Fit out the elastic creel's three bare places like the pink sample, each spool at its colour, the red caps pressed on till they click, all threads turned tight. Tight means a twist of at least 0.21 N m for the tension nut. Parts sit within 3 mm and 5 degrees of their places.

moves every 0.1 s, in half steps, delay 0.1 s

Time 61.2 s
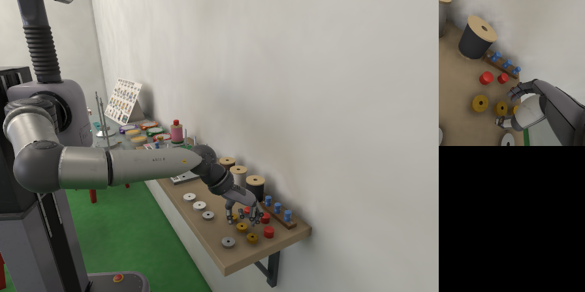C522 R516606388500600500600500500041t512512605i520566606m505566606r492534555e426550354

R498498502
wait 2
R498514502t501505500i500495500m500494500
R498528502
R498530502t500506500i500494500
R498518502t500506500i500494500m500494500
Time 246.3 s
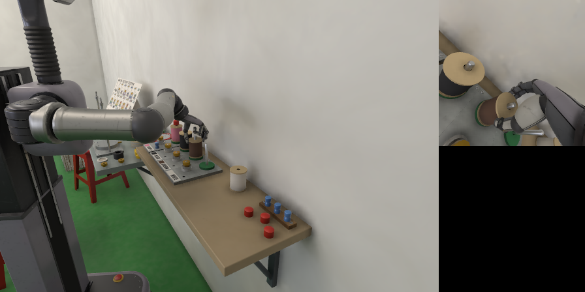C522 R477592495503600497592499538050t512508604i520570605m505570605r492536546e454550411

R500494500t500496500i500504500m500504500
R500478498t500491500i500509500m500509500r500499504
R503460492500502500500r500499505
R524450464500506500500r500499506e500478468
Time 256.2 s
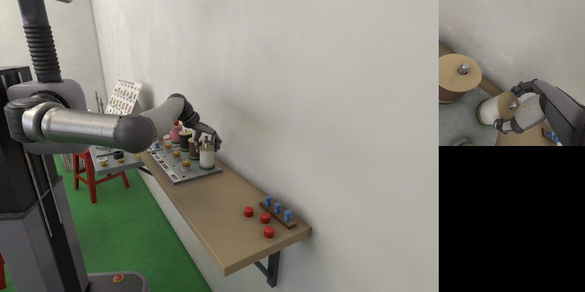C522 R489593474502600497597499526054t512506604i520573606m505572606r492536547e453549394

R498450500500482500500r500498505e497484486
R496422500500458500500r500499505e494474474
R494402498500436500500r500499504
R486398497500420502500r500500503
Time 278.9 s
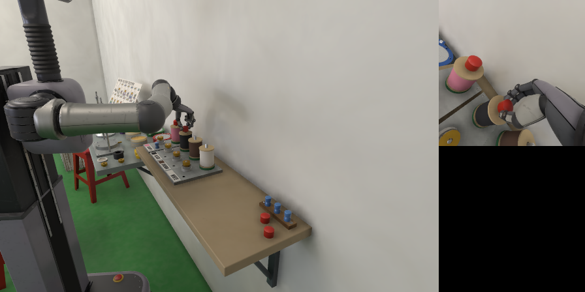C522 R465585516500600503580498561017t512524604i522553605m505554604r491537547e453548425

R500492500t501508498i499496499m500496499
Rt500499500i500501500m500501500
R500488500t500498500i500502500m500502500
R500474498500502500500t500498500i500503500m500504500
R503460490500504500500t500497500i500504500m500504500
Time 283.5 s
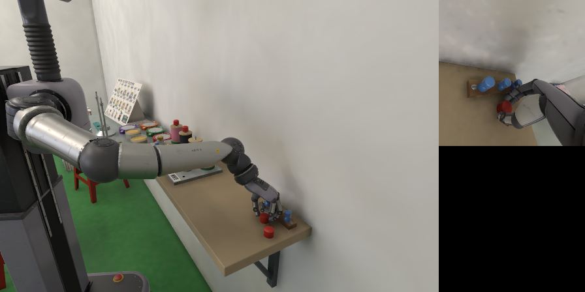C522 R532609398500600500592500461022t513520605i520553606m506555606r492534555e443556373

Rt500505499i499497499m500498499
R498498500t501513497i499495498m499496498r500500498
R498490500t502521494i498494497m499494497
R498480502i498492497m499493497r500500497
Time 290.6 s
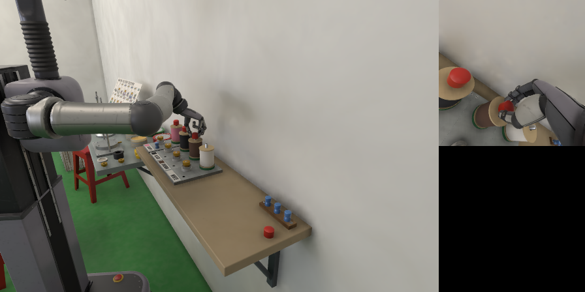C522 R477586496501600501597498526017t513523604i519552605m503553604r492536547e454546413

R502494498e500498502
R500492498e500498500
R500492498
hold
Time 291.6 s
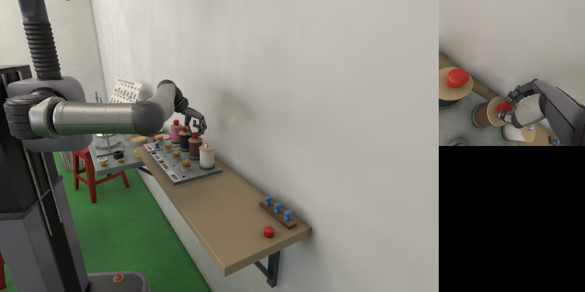C522 R478585495500600499597500526020t514521605i519552606m504553605r492536547e454546413

R503458490t500497500i499504500m500504500
R519456457500506500500t499492499i500512499m501510500r500499504e500480464
R539466417500508500500t499494499i501510499r500499505e498492432
R555488378500514500500t499496500r500499506e492504398
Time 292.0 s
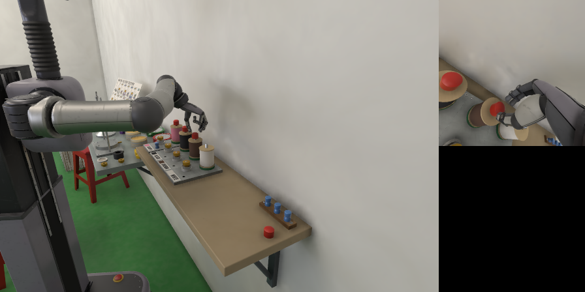C522 R479579492501600499597500524033t514515605i518561606m504561605r492535548e455543408

R565510358500516500500m501503500r500499505e483510383
R569524349500518500500m501501500r500499504e475516381
R571530349500520500500i501500500e467516384
R569530347500522500500t500501500e461520394
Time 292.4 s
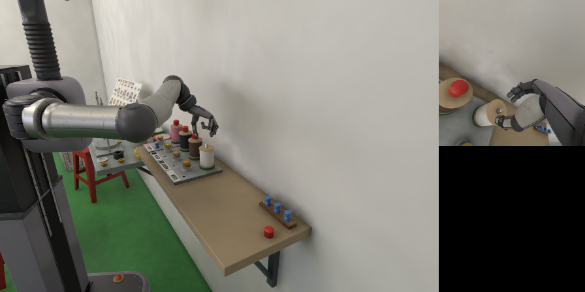C522 R489579473501600500599500517040t513513605i519565605m505565605r492534554e453544394

R571532347498524500500e458518404
R569532347498524500500e457514415
R571532347500524500500e455512423
R571532347500524500500e456510431
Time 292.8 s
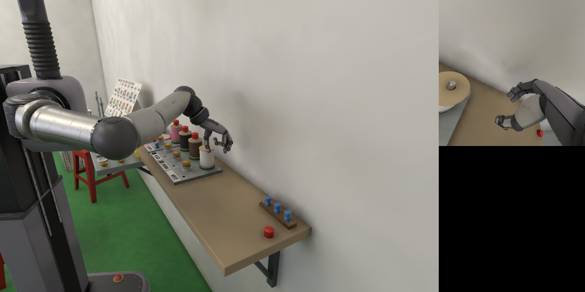C522 R501584448500600500600500504039t513513605i520565605m505565605r492534555e447547378

R571530347500524500500e463510446
R571532349500524500500e465508454
R571530349500522500500e470510464
R569530349500522500500e476510473
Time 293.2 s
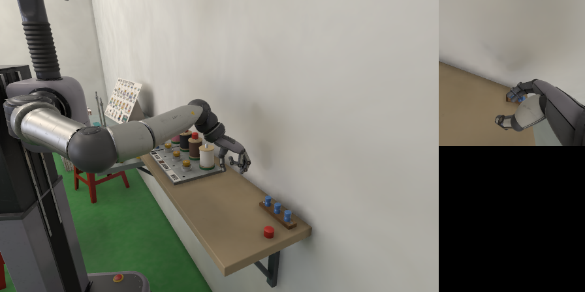C522 R513590423500600500600500491039t513513605i520565605m505565605r492534555e440548368

R569530349498520498500
R569534351498518498500
R565538360498516498500
R549546389500512500500
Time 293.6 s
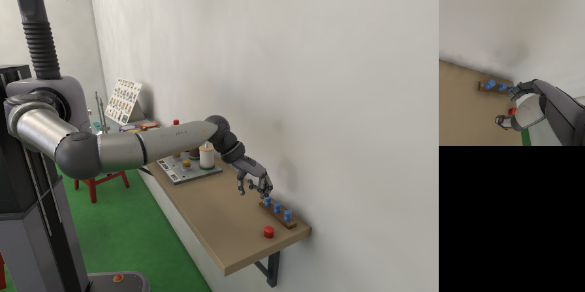C522 R525595399500600500598500480039t513513605i520565605m505565605r492534555e437550364

R533550424500508498500
R516540463500504498500
R507524486e504516506
hold
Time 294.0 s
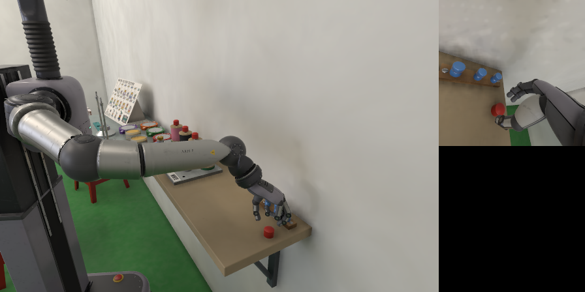C522 R532603384500600500597500474039t513513605i520565605m505565605r492534555e438552365

hold
hold
R498498502
hold
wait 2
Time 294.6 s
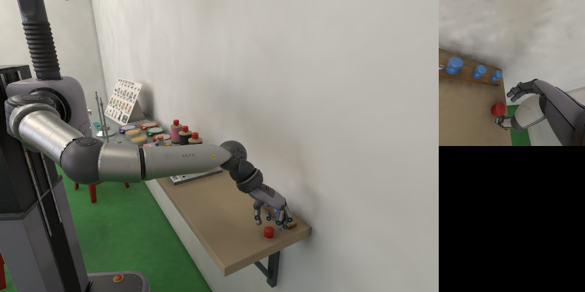C522 R532604383500600500597500474039t513513605i520565605m505565605r492534555e438553366

R496514502t500505500i500496500m500496500e502518500
R496528502m500495500
R496530502t500505500i500496500
R498520502t499505500i500496500m500495500
Rt499505500i500496500m500495500
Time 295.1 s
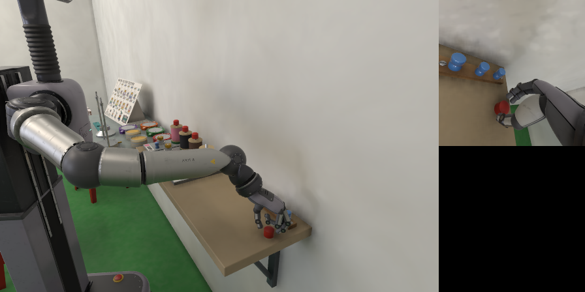C522 R532608383500600500597500474031t513518605i520561605m505561605r492534555e438556366

Rt500505500i500496500m500495500
Rt500505500i500496500m500495500
Rt500500499i500496500m501500500
Ri500496501
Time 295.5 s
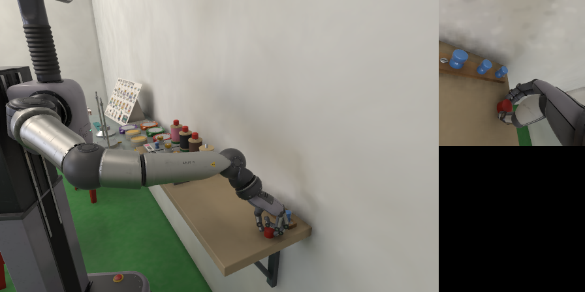C522 R532609384500600500597500474022t513522605i520557605m505556606r492534555e438556366

R498496502t500506499i499499500m500497499
R498490502t501515497i499497499m499493498r500501498
R498480502t502516496i499496498r500500497
R498466500i499494498
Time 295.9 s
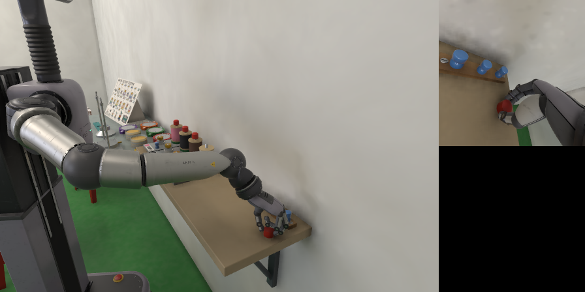C522 R532609384500600500597500474021t512523605i520556606m505556605r492534555e438556366

R498458500t501514496i499493498m500492497r500500498
R498464500m500491497r500500498
Rr500500498
R498490502i499492498r500500498
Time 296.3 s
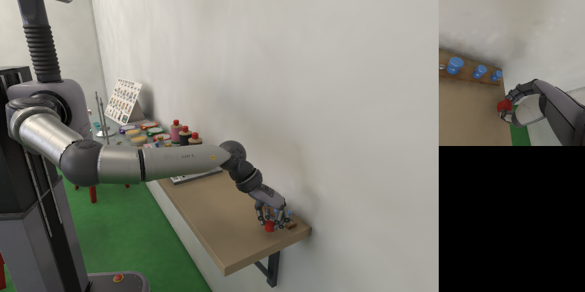C522 R532603383500600500597500474019t513524604i520556605m505556605r492534551e438553365

Rt500515496r500500498
Rr500500498
Rt500516495r500501498
hold
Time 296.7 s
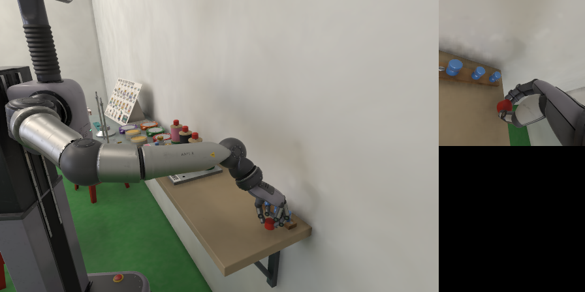C522 R532603384500600500597500474019t513524605i520556605m505555605r492534549e438553365

Rt501517495m500491497
Rr500501499
R498496504
Ri499492498m500490496
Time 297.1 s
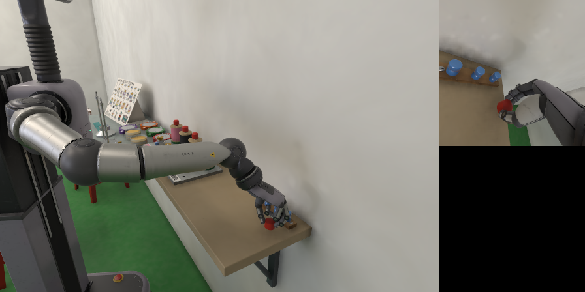C522 R532603384500600500597500474019t512524604i520556605m505556606r492535548e438553365

Rt501518495r499501499
R498498502t502518494i499491497
hold
hold
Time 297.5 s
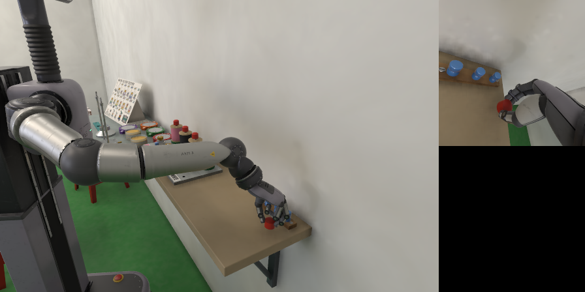C522 R532602384500600500597500474019t512524605i521555605m506556605r491536546e438553365

R493472512
R486448529500498500500
R470432564500492500500
R452436599500488500500e496482492
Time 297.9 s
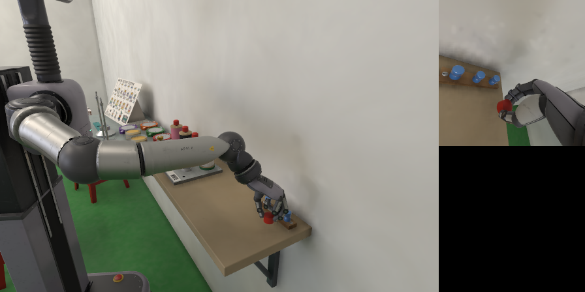C522 R530597387500600500597500475019t512524605i521555605m506556605r491536546e437551364

R440446628500486500500e502488500
R435454640500484500500e508490507
R431460647500482500500e515492517
R429464649500480500500
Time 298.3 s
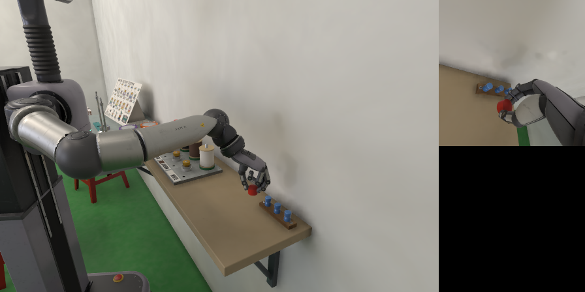C522 R521589408500600500599500484019t512524605i521555605m506556605r491536546e438549365

R429464649500480502500
R429466649500478502500
R431464649500478502500e537486550
R431464649500478500500e540488560
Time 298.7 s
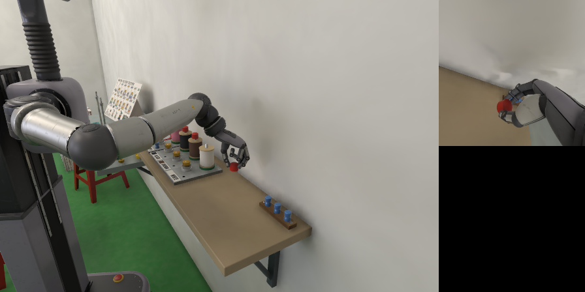C522 R509583432500600500600500495019t512524605i521555605m506556605r491536546e443546371

R429464649500480500500e543490572
R429464649500482500500e541484578
R429464649500482500500e542484592
R433470644500484500500
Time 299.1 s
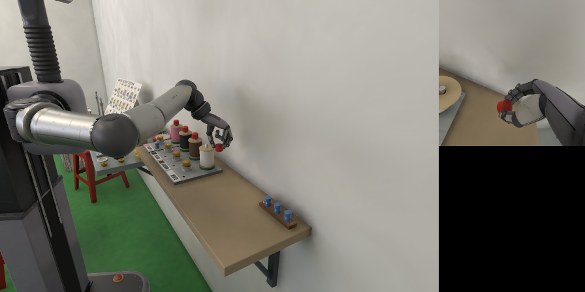C522 R498578456500600500600500506019t512524605i521555605m506556605r491536546e449544383

R443494622500488500500
R456518593500492500500
R473528556500494500500
R486526527m499489495
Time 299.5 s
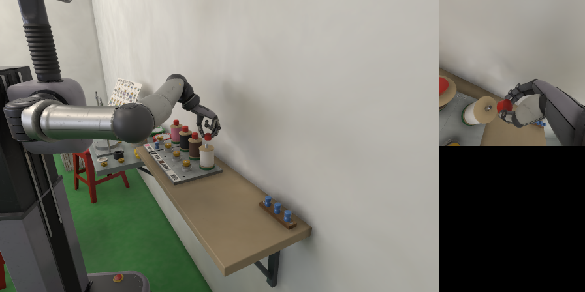C522 R490578472500600500599500511019t512524605i521555605m506556605r491536546e453543393

R495518508
hold
R498504500
hold
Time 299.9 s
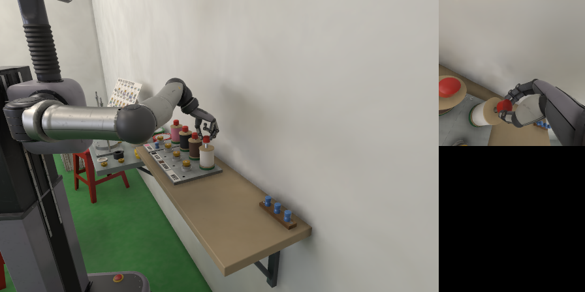C522 R489581474500600500599500513019t513524605i521555605m506555605r491536546e453544396

hold
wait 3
R498502502498500500500
R496504504496500498500
R496508504
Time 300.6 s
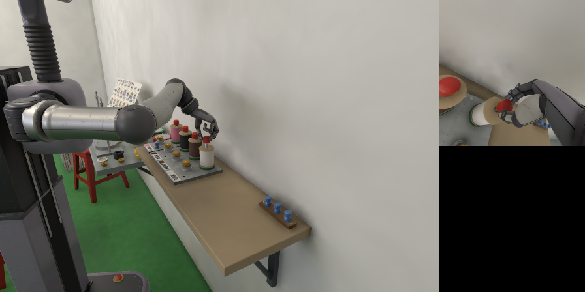C522 R489581473500600499599500513019t513524605i521555605m506555605r491536546e453544396

R498510502496500498500
R498512502e502512504
R498514502
R498512502
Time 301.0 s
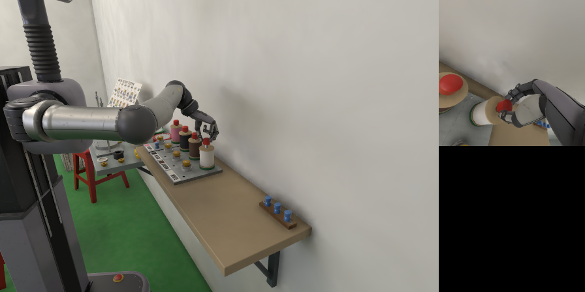C522 R489583474501600497599500513019t513524605i521555605m506555605r491536546e453545397

R498508502
hold
R498502500
hold
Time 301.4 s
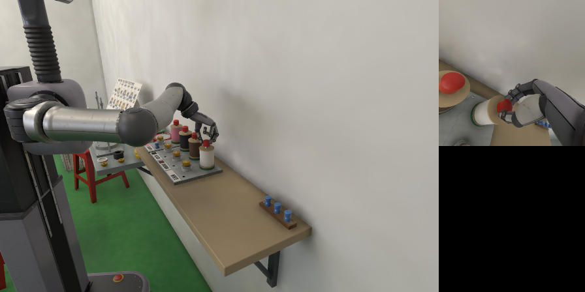C522 R489585474501600497599500513019t513524605i521555605m506555605r491536546e453546397

hold
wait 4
Rt504527489i497488496m499486494r500500501
R498502500t504531487i497486495m499484493
R498512500t504531486i497485495
